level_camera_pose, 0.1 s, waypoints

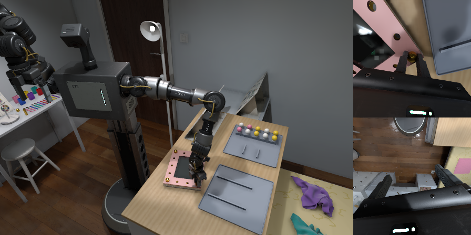R -587 428 769, 0 100 0, 98 0 -21, 110. L 54 1057 817, 0 100 0, 49 0 -87, 22. Base. Camera 1100, -4 59 81, 100 6 0
R353607442500600500598500479110 L513764454500600500549500413022 B500500500

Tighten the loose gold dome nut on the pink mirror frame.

L513764454500600500464500407012
